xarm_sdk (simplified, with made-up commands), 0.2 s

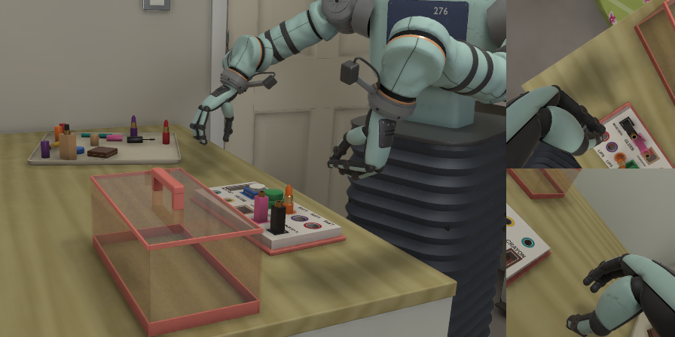R 464 -279 903, 0 1 -100, 96 -29 0, 42, tips 12 12 104, 20 67 105, 5 67 105. L 633 145 966, -9 -87 -48, -4 -48 88, 0, tips 10 -34 103, 18 -39 104, 3 -41 105. Base. Camera 1363 624 1195, -72 -64 -27, -67 74 4
right.set_servo_cartesian([463.8, -279.0, 903.2, 180.0, -0.8, 73.1])
right.set_gripper_position(446)
right.move_thumb(12.5, 11.9, 104.4)
right.move_index(20.5, 66.7, 105.3)
right.move_middle(5.2, 66.9, 105.2)
left.set_servo_cartesian([633.2, 145.5, 965.6, 118.8, 0.4, -5.6])
left.set_gripper_position(0)
left.move_thumb(10.1, -33.7, 102.9)
left.move_index(18.2, -38.6, 104.3)
left.move_middle(3.2, -41.4, 105.2)
base.move(0.0, 0.0, 0.0)

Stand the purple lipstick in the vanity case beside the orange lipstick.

right.set_servo_cartesian([449.7, -330.3, 902.4, 179.9, -0.6, 66.0])
right.set_gripper_position(443)
right.move_thumb(12.6, 12.3, 104.4)
right.move_index(20.5, 66.4, 105.3)
right.move_middle(5.2, 67.1, 105.1)
left.set_servo_cartesian([633.1, 145.5, 965.6, 118.9, 0.4, -5.6])
left.move_thumb(11.2, -36.9, 102.8)
left.move_index(18.3, -40.0, 103.8)
left.move_middle(3.4, -40.8, 104.4)
